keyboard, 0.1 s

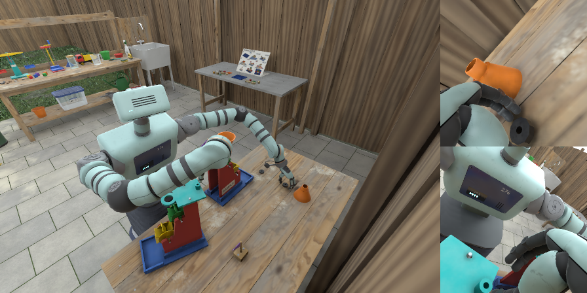R -90 510 530, -16 99 -1, -32 -4 95, 34, tips 13 16 104, 20 63 105, 6 62 105. L 338 853 797, -1 100 -1, -73 0 69, 45, tips 12 -11 105, 20 -69 106, 5 -68 105. Base. Camera 867, -2 59 81, 100 3 0

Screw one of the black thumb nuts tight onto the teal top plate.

L> x10 thumb 0 -1 0 index 0 1 0 middle 0 1 0
